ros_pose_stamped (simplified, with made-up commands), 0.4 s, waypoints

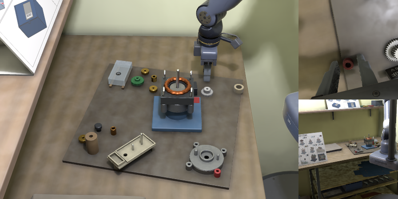R 291 -328 23, 0 0 -100, 39 92 0, 33. Camera 823 742 942, -23 -72 -65, -95 32 -2
pose: {position: {x: 0.2905, y: -0.3283, z: 0.0226}, orientation: {x: 0.202, y: 0.979, z: -0.002, w: 0.000}}
gripper: {position: 0.0330}

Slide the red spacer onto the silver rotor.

pose: {position: {x: 0.2904, y: -0.3281, z: 0.0236}, orientation: {x: 0.202, y: 0.979, z: -0.002, w: 0.000}}
gripper: {position: 0.0000}
